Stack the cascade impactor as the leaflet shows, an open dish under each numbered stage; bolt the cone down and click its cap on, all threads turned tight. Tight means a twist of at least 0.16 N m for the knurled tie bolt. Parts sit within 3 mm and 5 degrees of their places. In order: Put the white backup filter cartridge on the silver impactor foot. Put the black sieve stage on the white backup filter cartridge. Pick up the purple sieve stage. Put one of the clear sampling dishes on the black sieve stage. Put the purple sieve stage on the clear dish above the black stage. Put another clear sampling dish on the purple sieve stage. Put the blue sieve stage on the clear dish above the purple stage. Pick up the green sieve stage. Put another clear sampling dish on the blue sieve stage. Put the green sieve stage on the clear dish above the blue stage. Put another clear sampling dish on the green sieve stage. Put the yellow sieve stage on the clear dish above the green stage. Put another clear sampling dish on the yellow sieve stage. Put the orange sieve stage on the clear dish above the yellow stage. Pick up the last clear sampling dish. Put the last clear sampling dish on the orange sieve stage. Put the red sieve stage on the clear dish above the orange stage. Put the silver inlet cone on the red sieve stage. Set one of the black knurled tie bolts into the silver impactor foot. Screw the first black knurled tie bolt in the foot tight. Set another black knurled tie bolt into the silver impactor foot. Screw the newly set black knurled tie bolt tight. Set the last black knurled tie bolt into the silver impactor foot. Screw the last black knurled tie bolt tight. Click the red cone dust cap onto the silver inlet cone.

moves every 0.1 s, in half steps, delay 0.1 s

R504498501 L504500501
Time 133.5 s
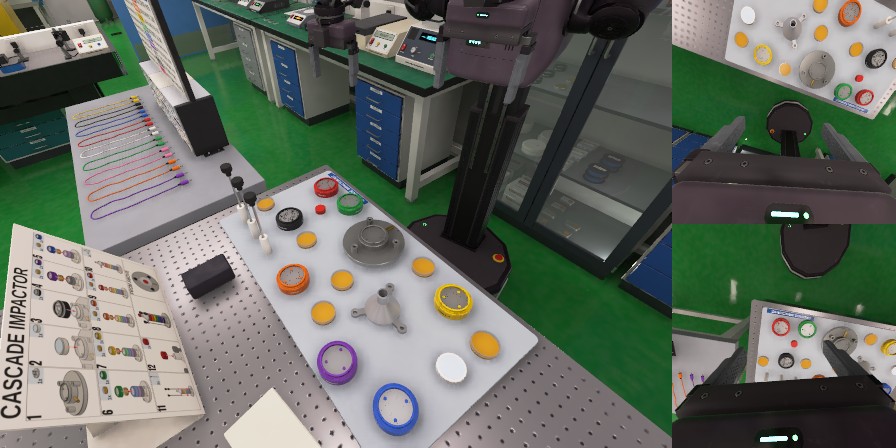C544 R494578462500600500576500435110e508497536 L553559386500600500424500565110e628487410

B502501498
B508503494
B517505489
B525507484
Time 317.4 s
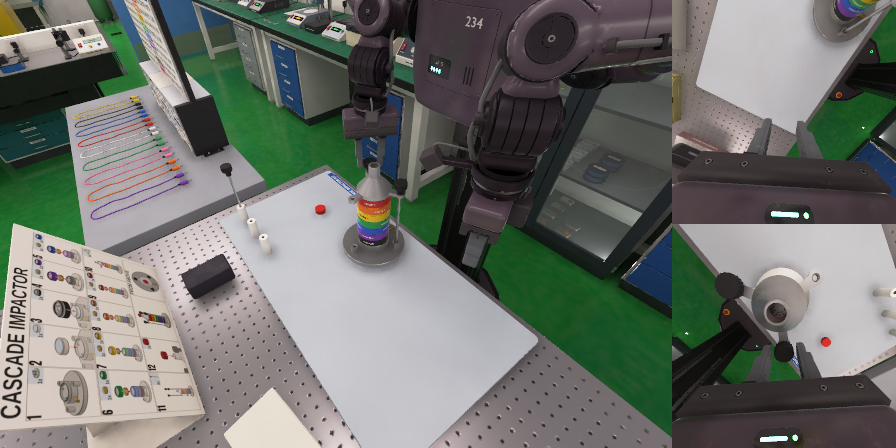C544 R512607408500600500401500484035e488496468 L547600333500600500552500585035e619519325

R501500502500392500500
R501500502500392500500e526480494
R501498504500392500500
R500498502500392500500
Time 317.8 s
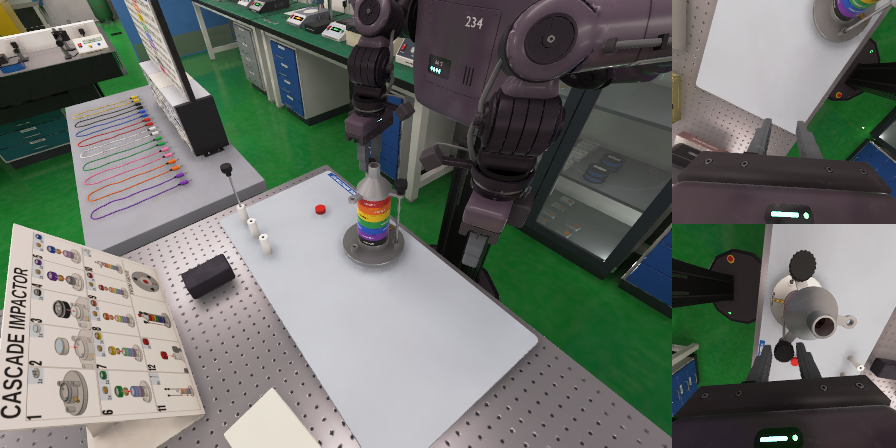C544 R512607409500600500444500417035e493491467 L547600333500600500552500585035e619519325

R500498502500392500500
R500498502500398500465e529482493
R501498502500430500500
R501500504500464500500
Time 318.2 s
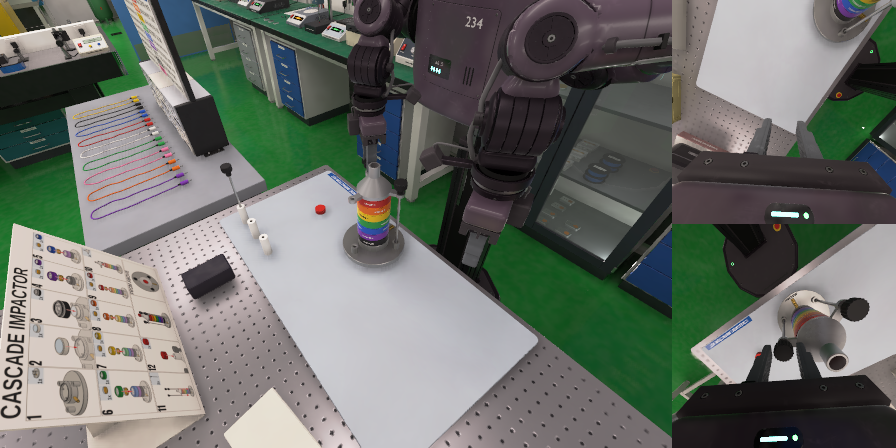C544 R512607408500600500517500401035e499487466 L547600333500600500552500585035e619519325

hold
hold
R501500502498500500500
hold
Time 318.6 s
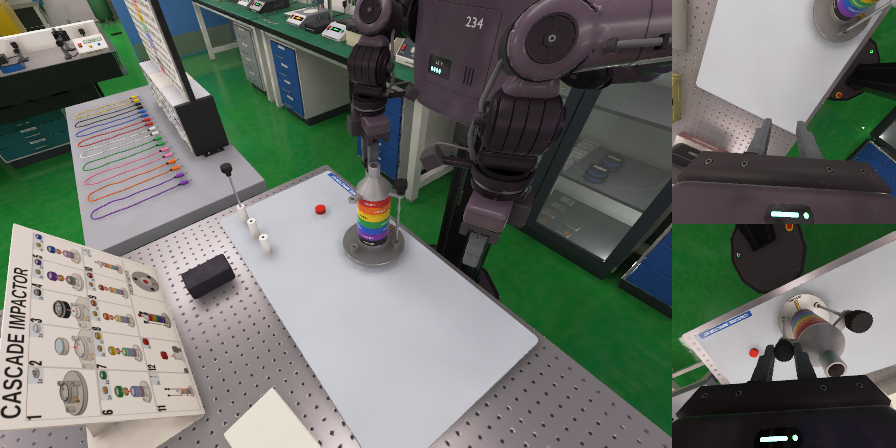C544 R512607409500600500527500404027e500486466 L547600333500600500552500585035e619519325

hold
hold
R501500502500546500500
R501500504500590500500
R499500504498608500500
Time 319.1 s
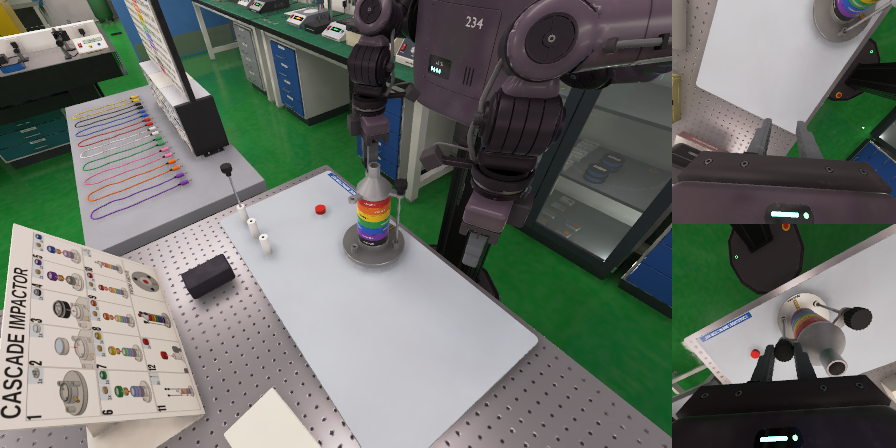C544 R512607408500600500513500401027e499487466 L547600333500600500552500585035e619519325

R500500502498610500500e475518500
R500500502498608500500
R500500502498608500500
R500500502500608500500
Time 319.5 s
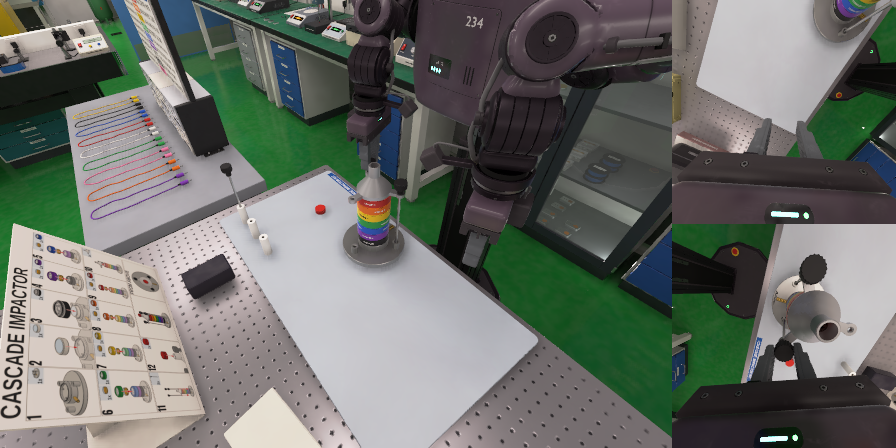C544 R512607409500600500437500422027e493491467 L547600333500600500552500585035e619519325

R500500502500610500500e479520501
R500500502498610500500
R500500502498608500500
R500500502500608500500e482520498
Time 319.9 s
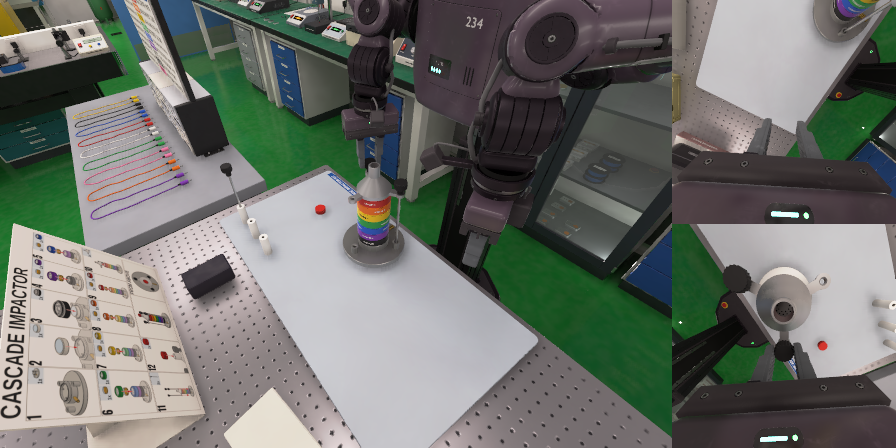C544 R512607409500600500400500494027e488496468 L547600333500600500552500585035e619519325

R500500502500610500500
R500500502498608501500
R500500502500608500500e484520498
R500500502500608500500
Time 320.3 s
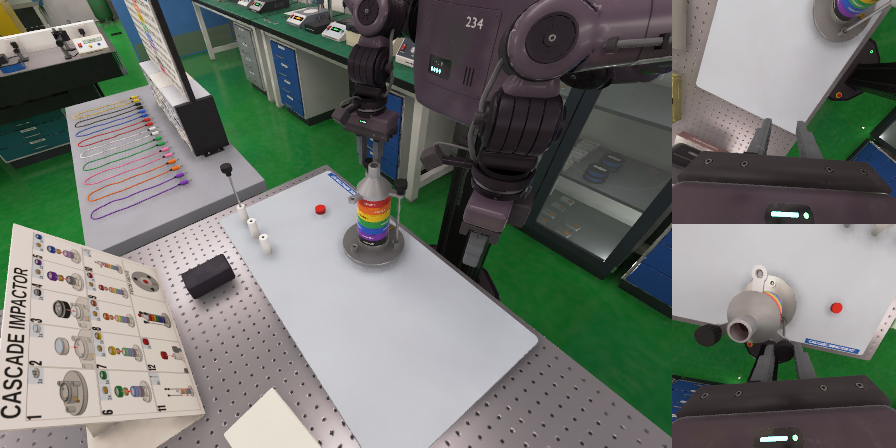C544 R513607409500600500427500569027e484501468 L547600333500600500552500585035e619519325

R500500502500608500500
R500500502500608500500e484520498
R499500504500608502500
R499500504500610502500
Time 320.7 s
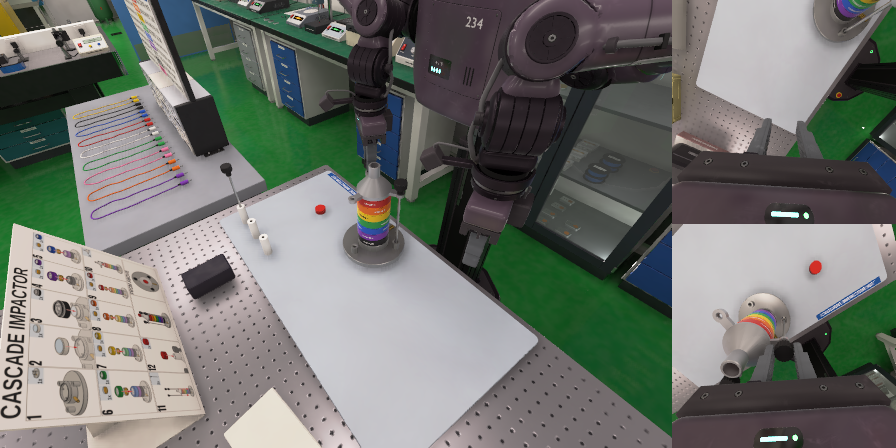C544 R513607409500600500501500600027e480505468 L547600333500600500552500585035e619519325

R499500504500610500500e488518499
R499500504498608500500
R499500504498608500500
R499500504500608500500e490518498
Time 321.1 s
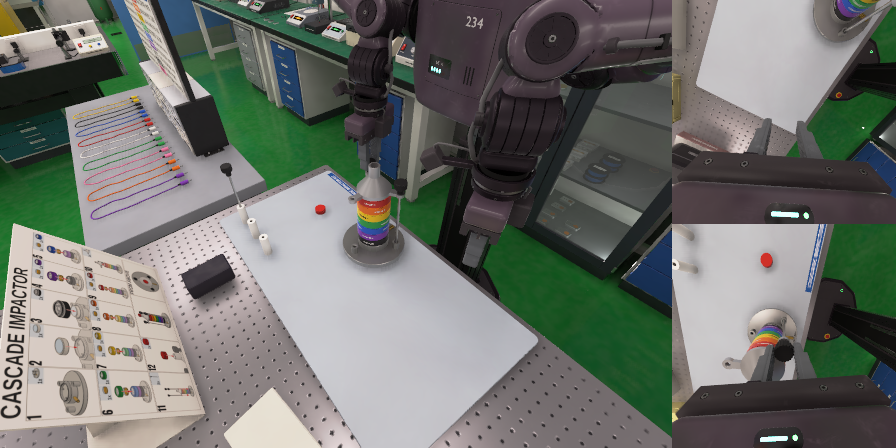C544 R513607408500600500574500567027e477509468 L547600333500600500552500585035e619519325

R499500504500604500500
R499500504500588500500
R499500504500568500500
R499500504500552500500e499504498
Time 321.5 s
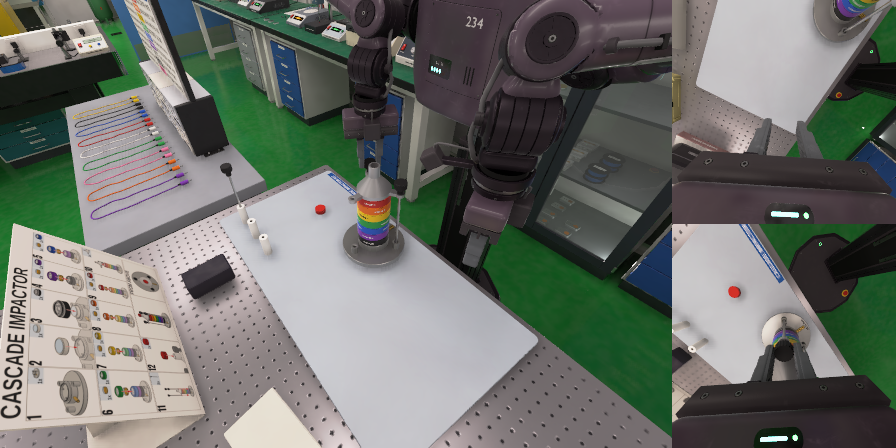C544 R512607408500600500600500498027e475513468 L547600333500600500552500585035e619519325

R499500504500542500500
R499500504500532500500
R499500504500526500510
R499500504500518500508
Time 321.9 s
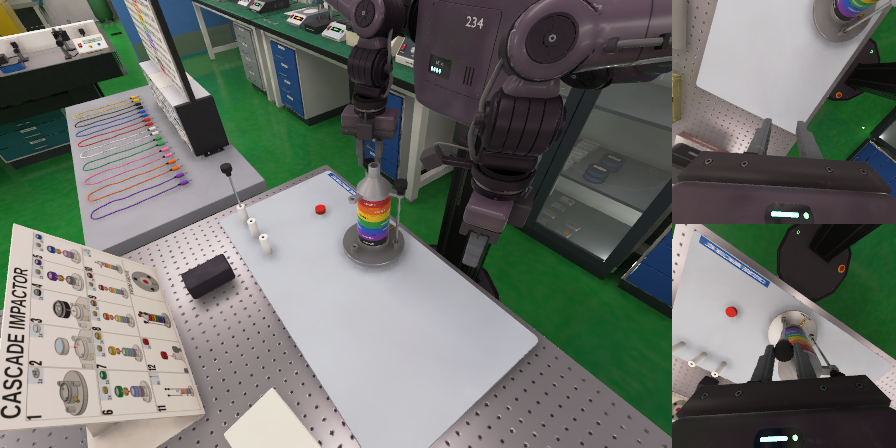C544 R512607408500600500594500467027e474515468 L547600333500600500552500585035e619519325

hold
R499500504500504500500
hold
hold
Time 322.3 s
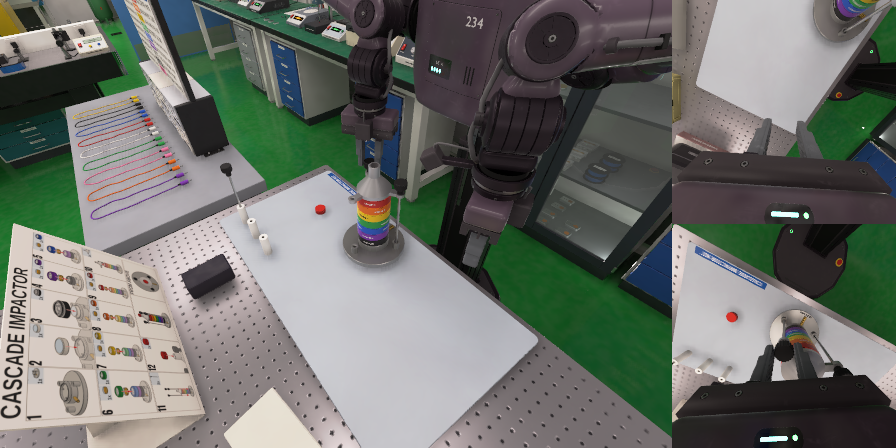C544 R512607409500600500591500459034e474515468 L547600333500600500552500585035e619519325

hold
hold
hold
hold
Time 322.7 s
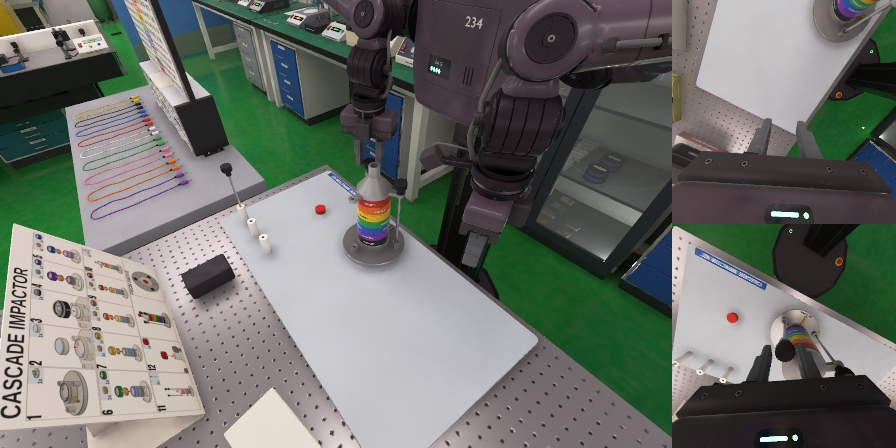C544 R512607409500600500591500458035e474515468 L547600333500600500552500585035e619519325

R501498502
hold
R501500502500494500500
R501500502500462500500
R501500502500428500500
R501498504500412500500e508482502
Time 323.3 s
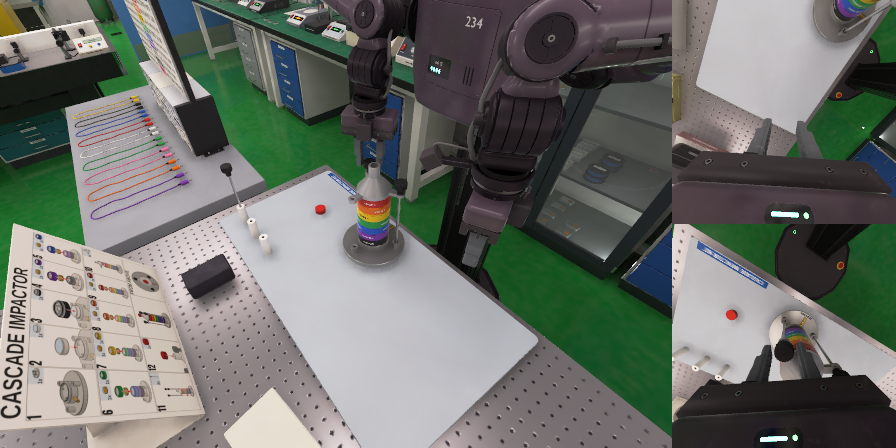C544 R512608408500600500595500470035e474515468 L547600333500600500552500585035e619519325

R499498504500410502500
R501498502500410500500
R501500504500416500465e508486500
R499500504498442500500
